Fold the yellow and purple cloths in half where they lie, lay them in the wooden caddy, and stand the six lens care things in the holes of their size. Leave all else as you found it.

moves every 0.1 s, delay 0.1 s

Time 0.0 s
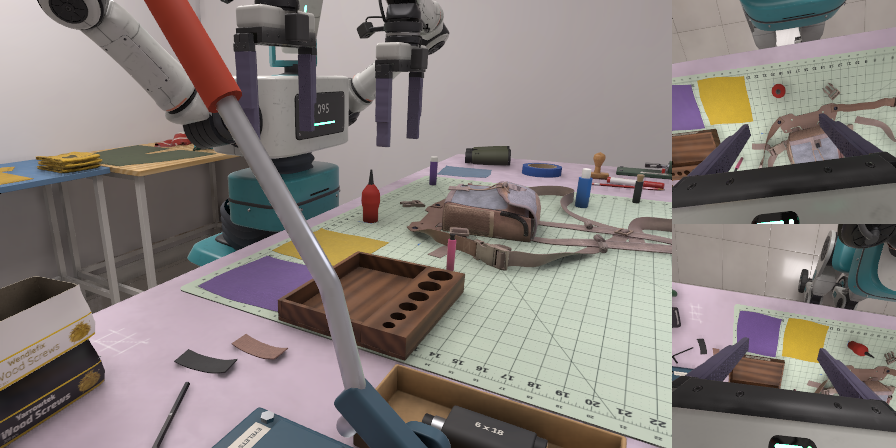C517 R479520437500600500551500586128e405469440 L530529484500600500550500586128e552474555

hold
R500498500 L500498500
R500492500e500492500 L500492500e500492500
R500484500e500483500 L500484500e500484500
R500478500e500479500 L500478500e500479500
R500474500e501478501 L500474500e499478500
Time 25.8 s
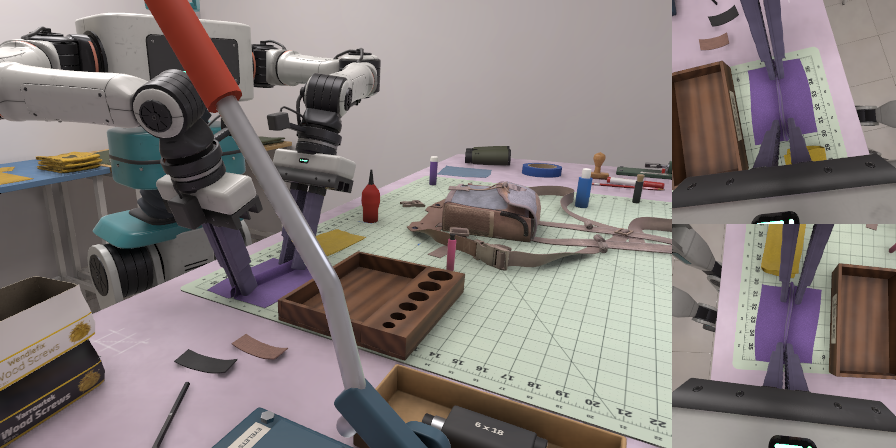C517 R469569403520594528581500442004e382500402 L483569423480594472419500559015e511498515

L500502500500500499492
R499502500 L500502500500500500492
hold
L500502500500500500494
hold
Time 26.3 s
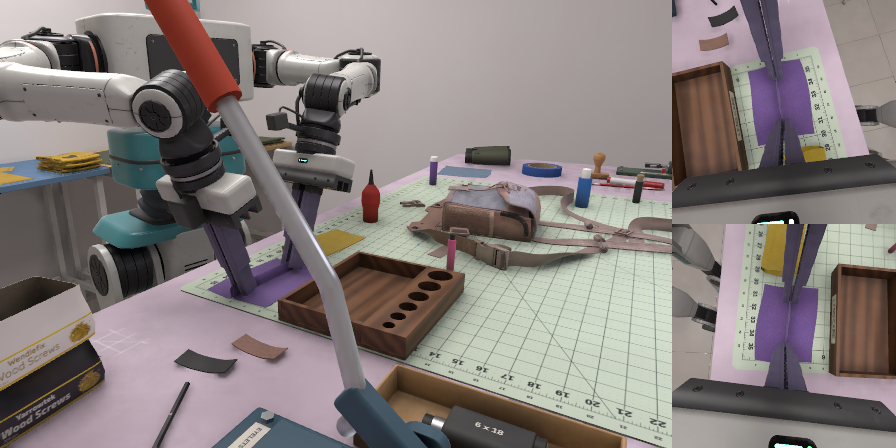C517 R469569403520594527581499442002e382500402 L483569423480594472419500559005e511498515

hold
L501502500501499500495
hold
L500502500500500500500
hold
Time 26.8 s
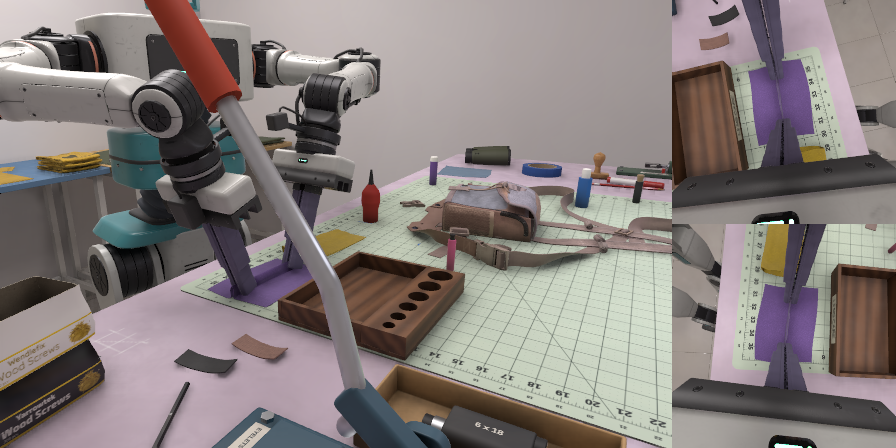C517 R469569403520594528581499442002e382500402 L483569423480594472419500558002e511498515

hold
R500492499498500499500 L501492499499500498500
R502481498497500496500 L503481498497500495500
R505473497495500493500 L504473497495500493500
R506472496494500492500 L506472496494500492500
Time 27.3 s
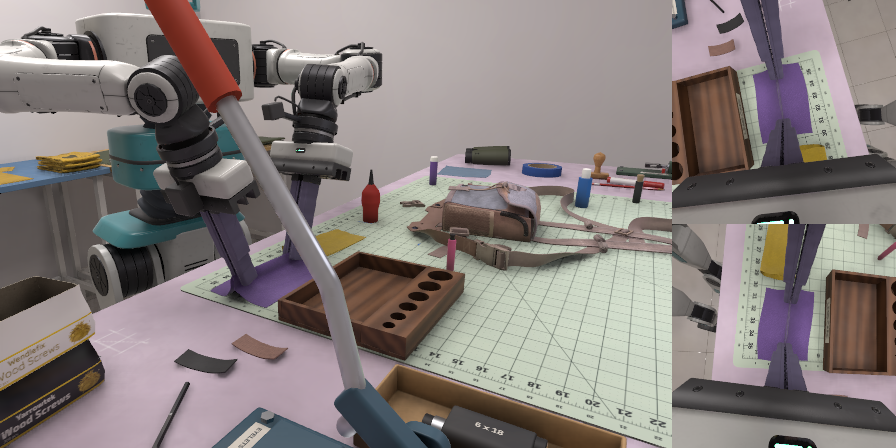C517 R469564403524594524581494442002e380499402 L484564422485594469419506558002e512495516

R510474493493499490500 L510474493493500491500
R512479491493499489500 L512478491492500489500
R511489492492500488500 L511489493491500488500
R507499495491501487500 L507499495491500488500
R499509500492500489500 L500509500492500489500
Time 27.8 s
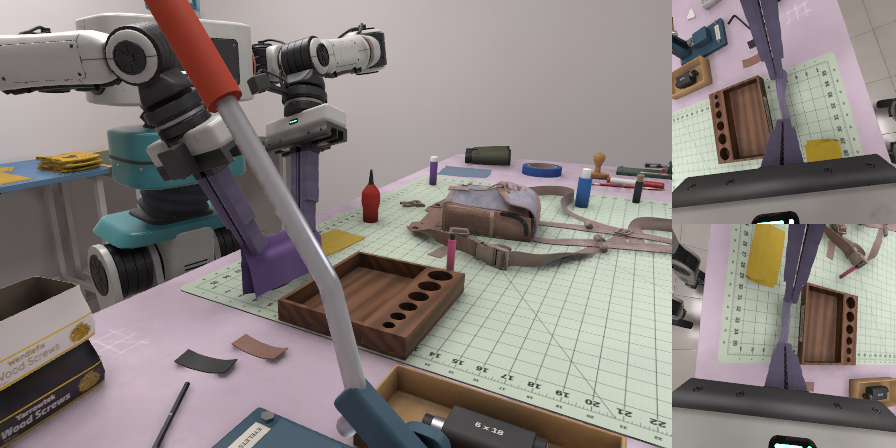C517 R475553399543590511578470445002e373496401 L489553419503589455423531556002e514486518

R492516505494500491500 L492516506494500491500
R486516510495500492500 L486516511495500492500
R482512512495500493500 L483512513495500493500e498498498
R482511512496500494500 L483512513496500494500
R485513511497500495500 L485513511497500495500
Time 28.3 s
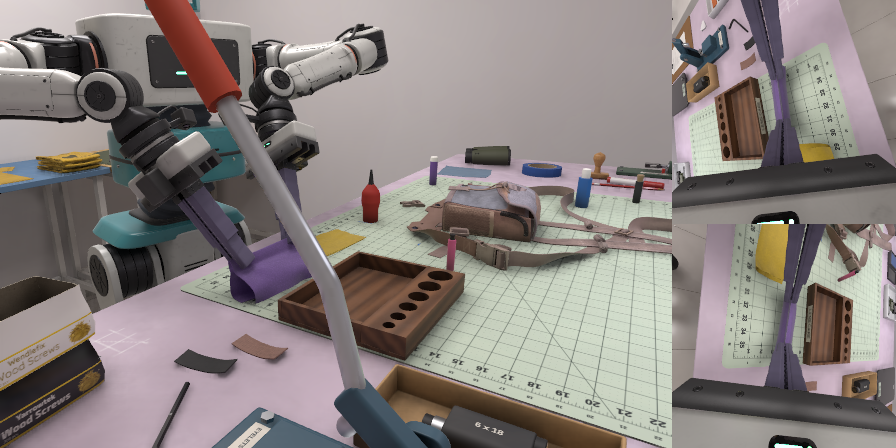C517 R467561404558581500570450450002e353501403 L482561424518581444430550551002e514486518

R487514509497500496500 L487513509497499496500
R489512508497500496500 L489512508497499496500
R493506505 L493507505
L498502502
R500501500
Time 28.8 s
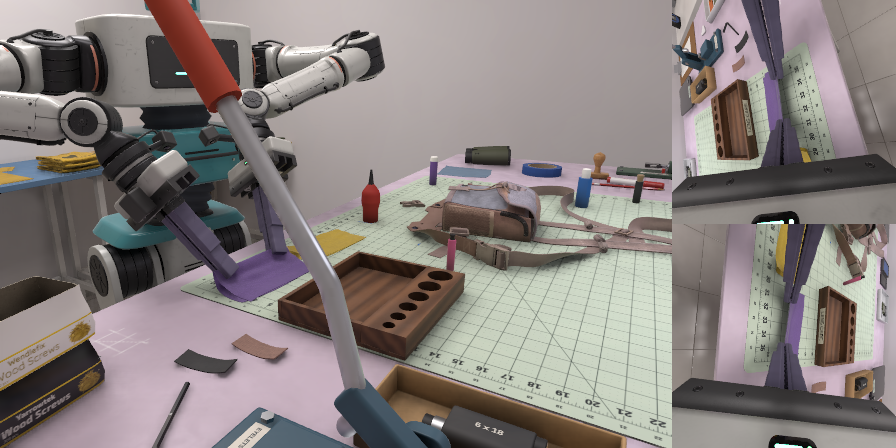C517 R463565407563578497567444452002e346502405 L477565427523578442432556548002e512489516

hold
hold
L500500500
R500500500500500500516 L500500500500500500516
hold
hold
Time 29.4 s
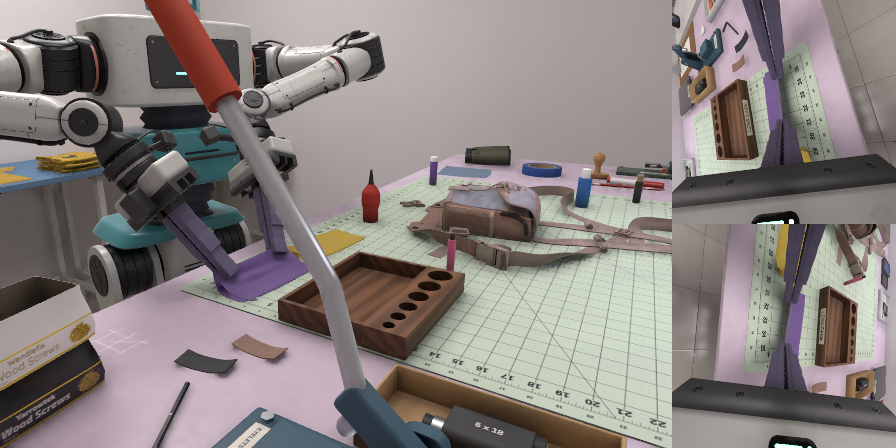C517 R463566407562578497568444452014e346502405 L477565427523578442432556548004e513489516

hold
hold
hold
R496498502 L497498503
R490494507501500502500 L490495507501500502500
R489488508504500506500e499489499 L488489508504500506500
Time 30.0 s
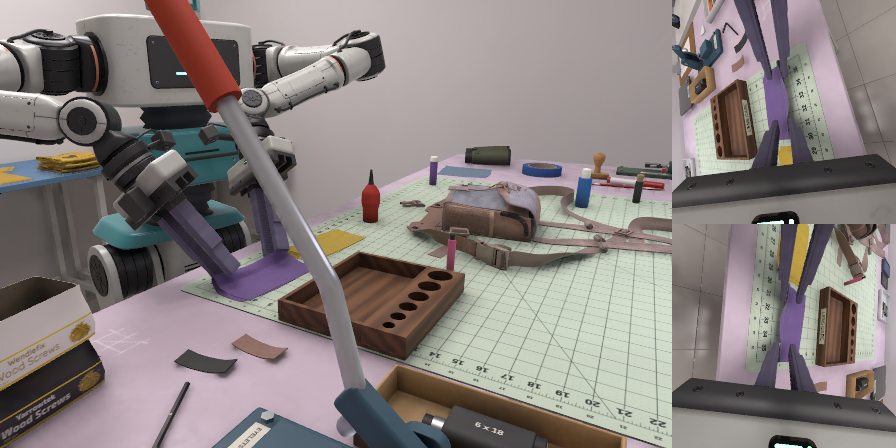C517 R462565408562578498568445452018e346502405 L476565428522578442432555548018e513489516

R492482506508500511500 L492482506509500511500
R501480509511500515512 L502480509511500514512
R511483519512500516500 L511483518512501516500
R520489529510499515500 L519488528510501515500
R525496536508500512500 L524496535508500512500
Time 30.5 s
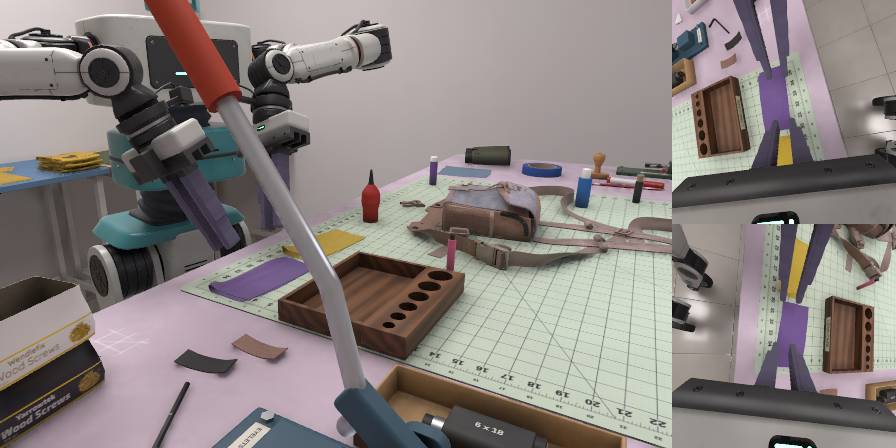C517 R463556417540591514579474444030e362496401 L478555437500591458422526556018e520484527

R527500539507501509500 L526502539507500509500
R527502540506500508500 L527503540507500508500
R526502539505500508500 L527502539506500508500e514504540
R525502537505500507500 L525502537506501508500e511502539
R521502531505500506500 L521502531506501507500
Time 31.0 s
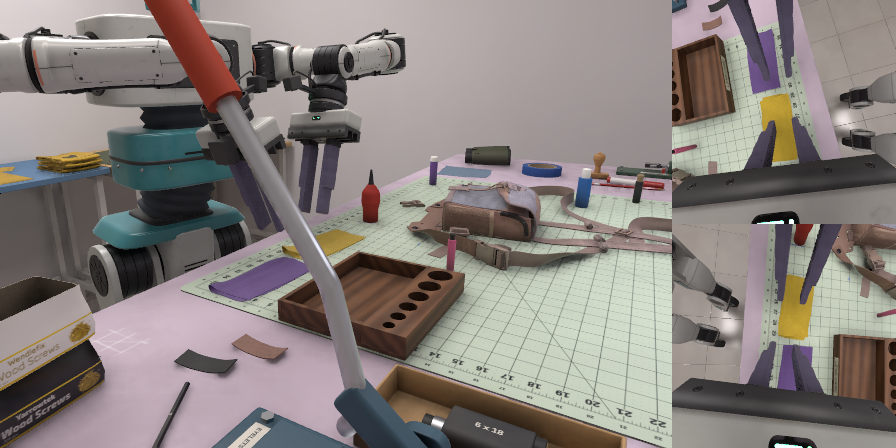C517 R478556439524594524581494442030e389496403 L492556459484593468419506559030e529487550

R515502523504501504500 L515502522504500505500
R509501513502501502500e516496505 L509501513503500502500
R503500505 L504500506
L501500501
R500500500
